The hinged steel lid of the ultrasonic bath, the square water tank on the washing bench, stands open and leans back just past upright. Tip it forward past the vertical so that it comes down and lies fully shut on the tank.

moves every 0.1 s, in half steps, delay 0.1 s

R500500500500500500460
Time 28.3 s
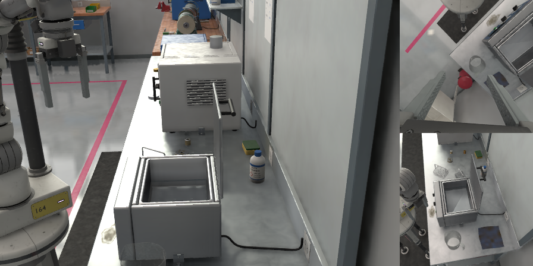C523 R423581493500600500573500568080e361552540

R509502504499498498460
R525504511498494497460
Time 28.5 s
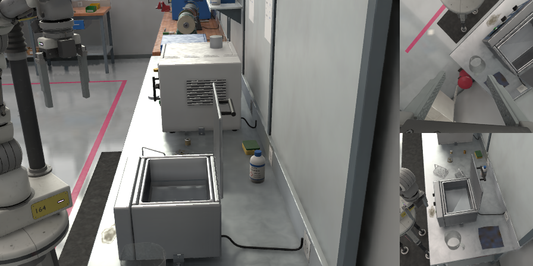C523 R423581493500600500573500568073e361552540

R549508525496488493460
R574512538497482490460
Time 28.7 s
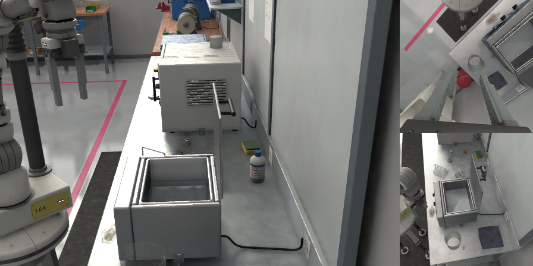C523 R427582495502600498571500571037e361552540

R594514548495476487463
R606516553493472483500
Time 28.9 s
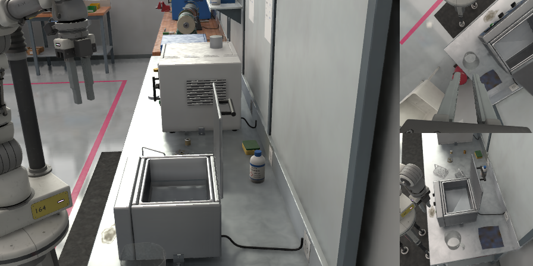C523 R436583499506600497565498576008e364553540

R612518556493470479500
R613518558493468479500
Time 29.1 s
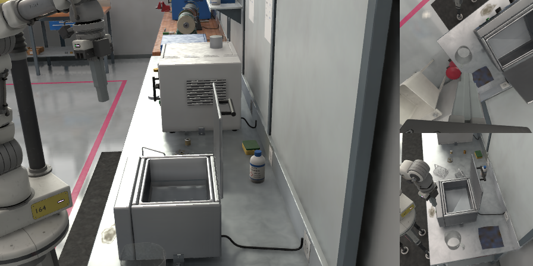C523 R446585505513599495557496582000e366553540

R614518555493468479500
R615518557491468480500
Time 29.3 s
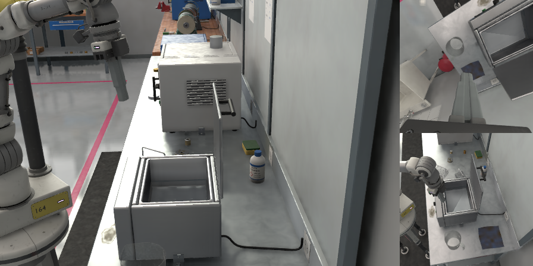C523 R457587510519598495548495588000e369554540

R615518557493468479500
R613518558493468479500
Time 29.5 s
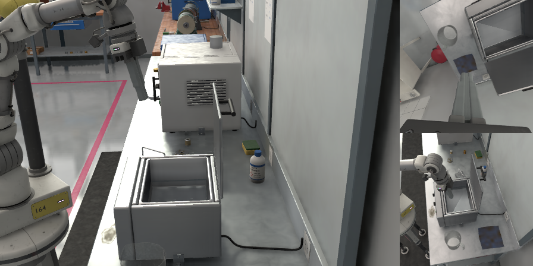C523 R468589516526596495538495593000e374555539

R614518555493468479500
R613520558492470482500
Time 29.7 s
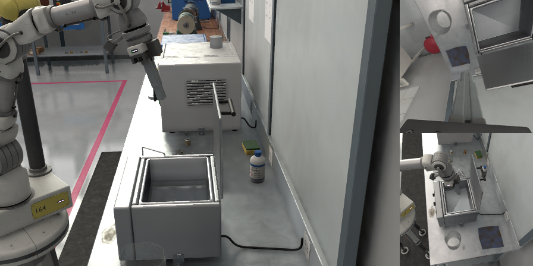C523 R479590521533594496527495596000e378557539

R612520556493472483500
R614522555493474483500
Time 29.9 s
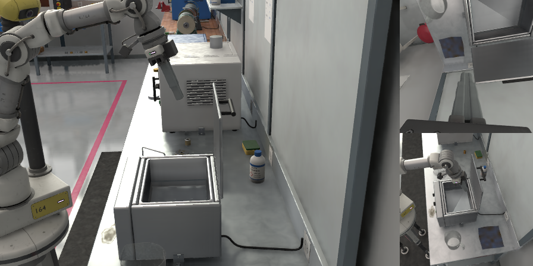C523 R487592525537593496520496598000e381558538

R613524554496476484500
R611528555497478486500
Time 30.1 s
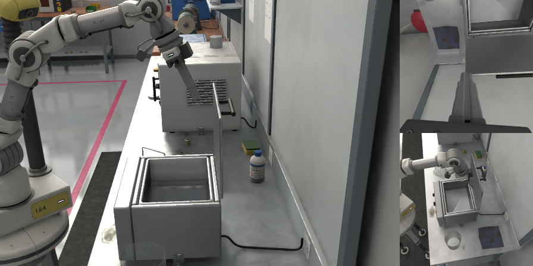C523 R501594532543590498509498600000e393564538

R604540550496482489500
R596554545496486489500
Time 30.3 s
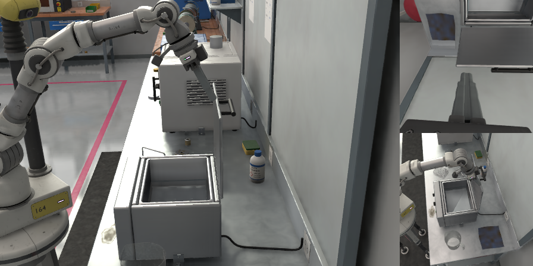C523 R511598537547589500502498600000e401569539

R575566531498492492500
R548572516499494494500
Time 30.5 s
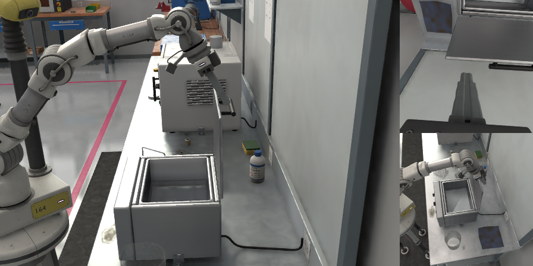C523 R519604541549587501499499600000e407573540

R524562505
R508548502
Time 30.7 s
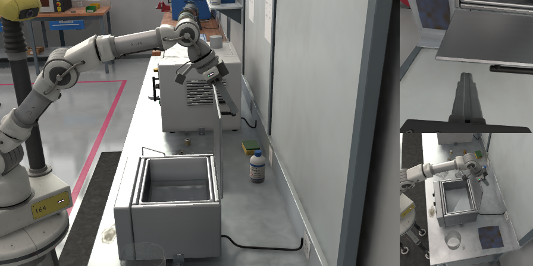C523 R522611542550587501498500600000e407574540

R503530501
hold
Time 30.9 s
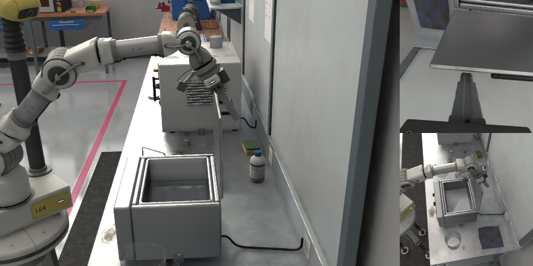C523 R523614542550586501497500600000e407574539

R499502498
hold
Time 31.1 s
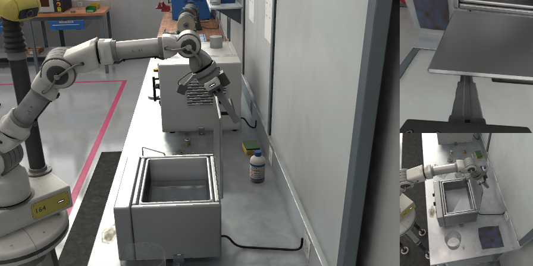C523 R522614542550586501497500600000e406573539

hold
R488500500
R474500499
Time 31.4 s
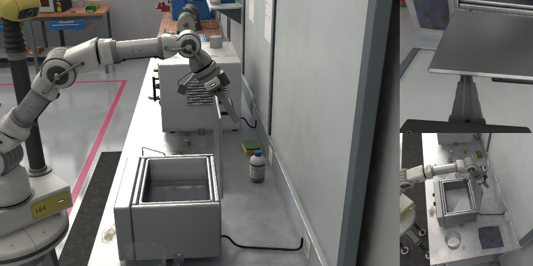C523 R523615542550586501497500600000e406573539

R456498499
R442500498
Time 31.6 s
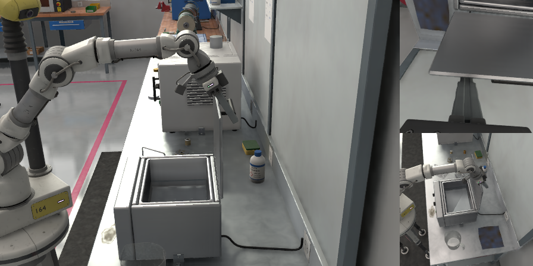C523 R520615541550586501498500600000e402569539

R426506498499500503500
R409512498499500507500
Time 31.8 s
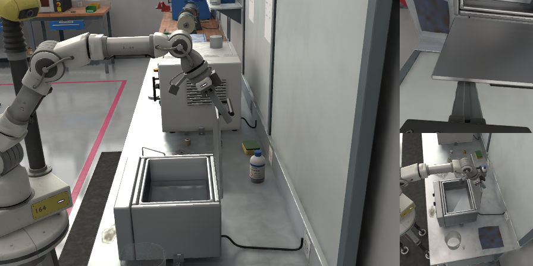C523 R514615541551586501497500600000e395565539

R398522498500500509500
R392532499500500512500
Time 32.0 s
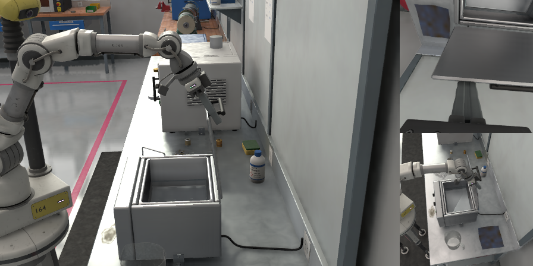C523 R505616541549587501497500600000e387560540

R389542498499500514500
R393550498499500519500
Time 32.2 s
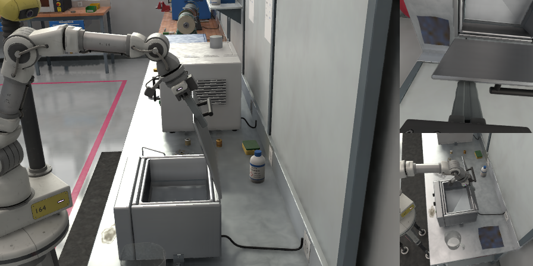C523 R495619541545589501497500600000e379557541

R398562498500500521500
R405572498499500523500
